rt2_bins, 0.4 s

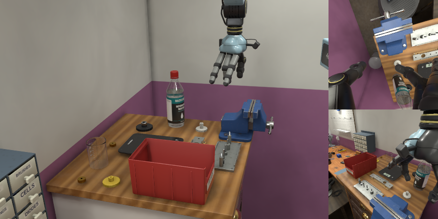R 368 -493 221, 0 0 -100, 57 82 0, 78, tips 0 -59 176, 30 125 157, 0 42 173, -30 125 157. Camera 588 925 643, 5 -93 -36, -100 -3 -5

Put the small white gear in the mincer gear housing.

0 169 138 97 128 128 82 172 128 137 122 128 128 128 128 120 122 128 128 128
